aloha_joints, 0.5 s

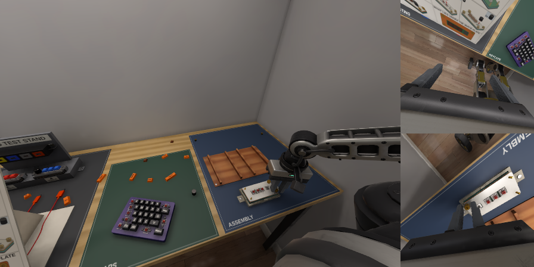R joints 59 108 -89 130 -102 62 -119, 227 -419 859, 0 0 -100, 58 81 0, 19. L joints 0 115 16 129 -61 87 -139, 297 314 1081, 0 0 -100, 0 -100 0, 110. Torso joints 412. Base. Head -29 36. Camera 117 -42 1302, 71 -39 -58, -48 -88 0
[0.008, 2.001, 0.284, 2.244, -1.059, 1.515, -2.420, 1.00, 1.031, 1.882, -1.545, 2.276, -1.778, 1.090, -2.072, 0.17, 0.412, 0.000, 0.000, 0.000, -0.499, 0.621]

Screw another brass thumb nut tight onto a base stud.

[0.008, 2.001, 0.284, 2.243, -1.059, 1.515, -2.421, 1.00, 0.980, 1.880, -1.503, 2.275, -1.772, 1.080, -2.596, 0.05, 0.412, 0.000, 0.000, 0.000, -0.498, 0.621]
